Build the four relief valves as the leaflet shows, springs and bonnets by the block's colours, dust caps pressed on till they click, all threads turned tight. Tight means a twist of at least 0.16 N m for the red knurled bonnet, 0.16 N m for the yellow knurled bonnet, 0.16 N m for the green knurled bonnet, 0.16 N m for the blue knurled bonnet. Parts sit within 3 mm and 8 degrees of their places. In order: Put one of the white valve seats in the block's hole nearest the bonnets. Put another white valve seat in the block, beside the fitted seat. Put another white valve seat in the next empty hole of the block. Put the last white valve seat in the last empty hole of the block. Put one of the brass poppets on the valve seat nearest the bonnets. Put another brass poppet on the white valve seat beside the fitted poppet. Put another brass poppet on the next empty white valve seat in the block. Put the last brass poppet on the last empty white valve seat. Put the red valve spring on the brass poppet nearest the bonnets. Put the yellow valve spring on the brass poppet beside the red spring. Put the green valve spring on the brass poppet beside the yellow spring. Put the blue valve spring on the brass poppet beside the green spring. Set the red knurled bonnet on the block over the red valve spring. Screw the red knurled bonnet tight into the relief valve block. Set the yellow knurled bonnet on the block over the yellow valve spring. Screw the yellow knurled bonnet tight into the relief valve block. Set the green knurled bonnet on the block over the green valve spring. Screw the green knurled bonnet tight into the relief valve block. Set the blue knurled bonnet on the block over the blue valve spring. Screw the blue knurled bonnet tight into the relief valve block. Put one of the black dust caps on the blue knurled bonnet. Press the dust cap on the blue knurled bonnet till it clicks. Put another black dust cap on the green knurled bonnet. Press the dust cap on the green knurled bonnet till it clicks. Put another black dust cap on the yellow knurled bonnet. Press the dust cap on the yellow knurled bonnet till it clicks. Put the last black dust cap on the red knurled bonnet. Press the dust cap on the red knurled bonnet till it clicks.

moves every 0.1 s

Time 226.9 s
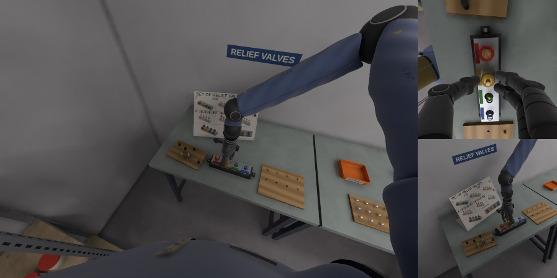C550 R525687369500600500545500589028t500474676i515524678m485525678e608531359

Rt500502500i500498500m500497499
R499499499500501500500t500505500i500496500m500494499
R499499499500503500500m500495500
R499499499500506500500t500499500i500496500m500496500
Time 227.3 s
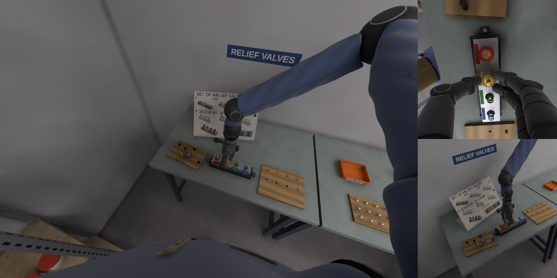C550 R525687368500600500548500588022t500477677i515522678m485521678e608531359

R499499500500516500500t500501500i500500501m500501500
R499499500500528500500t500505498i500498499m500498499
R499499499500539500500t500510497i500496498m500495498
R498499500500547500500t500511496i500494497m500493497
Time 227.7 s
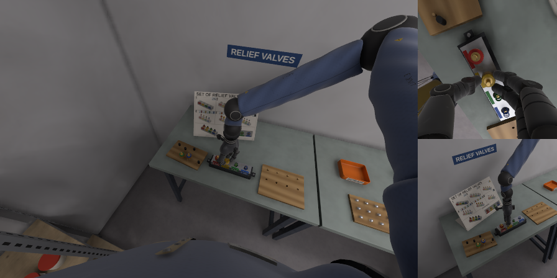C550 R525687368500600499581501558020t500477676i515521678m485520677e611535358

R499499500500550500500i500494498m500494498e511516497
R499499500501550500500i500493498
R499498501501550500500
R500498501500550500500
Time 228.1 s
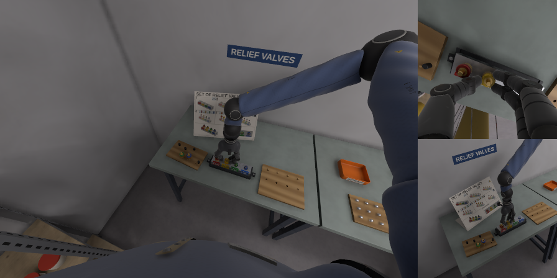C550 R525687369500600500599500488020t500478676i515520678m485519677e615542357

R500499500500550500500e508513497
R500498500500550500500
R500498500500549500500
R501499500500550500500
